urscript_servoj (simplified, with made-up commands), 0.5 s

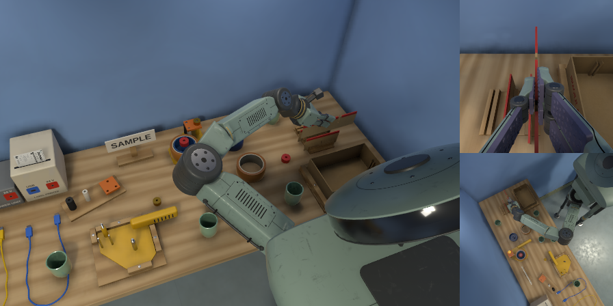R joints -45 112 93 109 29 36 52, 685 -290 154, 0 -82 -58, -100 0 -1, 2. Torso joints 588. Base. Camera -33 351 1031, 60 -25 -76, -36 -93 3
servoj([-0.7834, 1.9615, 1.6165, 1.9024, 0.5065, 0.6310, 0.9043])
rq_move(251)
set_torso([0.588])
set_base([0.000, 0.000, 0.0000])

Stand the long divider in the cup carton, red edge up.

servoj([-0.9485, 1.9801, 1.5102, 2.2817, 0.6599, 0.4481, 0.6643])
rq_move(255)
set_base([0.000, 0.000, 0.0001])
